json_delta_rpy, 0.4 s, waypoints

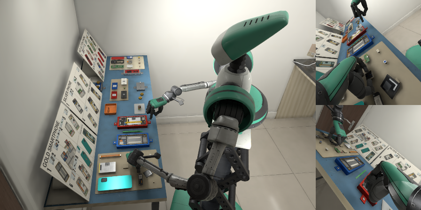R 418 -103 924, 31 31 -90, 65 62 44, 0, tips 21 44 80, 18 48 125, 6 44 74, -10 40 66, -22 39 59. L 393 220 859, -1 0 -100, -41 91 0, 12, tips 17 -27 106, 18 -65 107, 7 -43 73, -10 -41 65, -21 -39 59. Base. Camera 88 1031 1941, 19 -76 -62, -97 -26 2

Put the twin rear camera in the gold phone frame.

{"right": {"position": {"x": 0.1, "y": 0.0, "z": 0.0}, "thumb": {"thumb_x": 0.0, "thumb_y": -0.1, "thumb_z": -0.3}, "index": {"index_x": 0.0, "index_y": -0.1, "index_z": 0.0}, "middle": {"middle_x": 0.0, "middle_y": 0.0, "middle_z": -0.1}, "ring": {"ring_x": 0.0, "ring_y": 0.0, "ring_z": 0.1}, "little": {"little_x": 0.0, "little_y": 0.0, "little_z": -0.1}}, "left": {"position": {"x": -0.1, "y": -0.1, "z": -0.1}, "grip": 0.07, "thumb": {"thumb_x": 0.1, "thumb_y": -2.4, "thumb_z": 0.0}, "index": {"index_x": 0.1, "index_y": 3.4, "index_z": 0.2}, "middle": {"middle_x": 0.0, "middle_y": -0.1, "middle_z": 1.0}, "ring": {"ring_x": 0.0, "ring_y": 0.3, "ring_z": 1.1}, "little": {"little_x": 0.1, "little_y": -0.1, "little_z": 1.1}}, "base": {"forward": 0.0, "left": -0.1, "turn_left": 0.0}}
